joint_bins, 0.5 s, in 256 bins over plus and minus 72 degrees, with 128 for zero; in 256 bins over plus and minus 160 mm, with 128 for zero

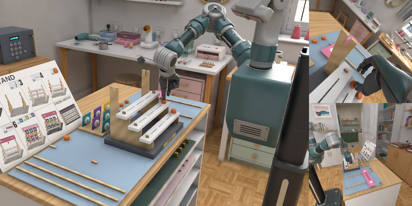R joints 124 30 -122 121 95 -101 158, 433 -142 143, 1 -2 -100, 21 -98 2, 29, tips 14 26 124, 24 70 125, 6 70 125, -10 40 66, -21 39 59. Torso joints 622. Base. Camera -57 938 624, 41 -82 -40, -89 -46 4

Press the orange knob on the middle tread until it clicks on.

130 129 129 128 129 127 127 88 129 126 129 128 128 128 128 128 128 128 128 128 128 128 128 128 128 128 128
